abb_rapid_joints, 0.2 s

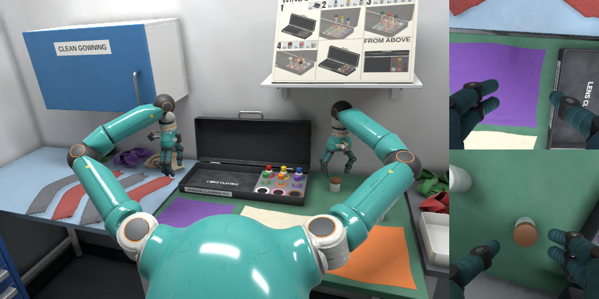R joints 131 82 -76 80 103 -104 -73, 580 -350 86, 0 1 -100, -21 98 1, 56, tips 0 -37 146, 12 36 147, -12 36 147. L joints 153 82 -83 101 -60 107 43, 472 237 168, 0 0 -100, 98 -22 0, 59, tips 0 39 145, 12 -38 147, -12 -37 146. Torso joints 264. Base. Camera -530 -111 698, 90 14 -42, 12 -99 -8
T_ROB_R: MoveAbsJ [131.2,82.0,-76.2,80.0,103.3,-104.1,-72.7], vmax, fine, tool0;
T_ROB_R: g_MoveTo 56.3;
T_ROB_R: Set_thumb [0.0,-37.4,145.9];
T_ROB_R: Set_index [11.5,36.0,146.8];
T_ROB_R: Set_middle [-11.5,36.1,146.6];
T_ROB_L: MoveAbsJ [152.5,82.0,-83.5,101.3,-60.5,107.2,43.3], vmax, fine, tool0;
T_ROB_L: g_MoveTo 59.2;
T_ROB_L: Set_thumb [0.0,38.7,145.1];
T_ROB_L: Set_index [11.5,-37.9,146.6];
T_ROB_L: Set_middle [-11.5,-37.4,146.4];
Set_torso [264.4];
Set_base [0.0,0.0,0.0];

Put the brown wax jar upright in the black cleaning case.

T_ROB_R: MoveAbsJ [130.7,82.1,-76.2,80.4,103.2,-103.6,-72.5], vmax, fine, tool0;
T_ROB_R: g_MoveTo 55.2;
T_ROB_R: Set_thumb [0.0,-36.9,146.0];
T_ROB_R: Set_index [11.5,35.0,146.8];
T_ROB_R: Set_middle [-11.5,35.1,146.6];
T_ROB_L: g_MoveTo 59.7;
T_ROB_L: Set_thumb [0.0,38.9,145.1];
T_ROB_L: Set_index [11.5,-37.5,146.7];
T_ROB_L: Set_middle [-11.5,-37.2,146.5];
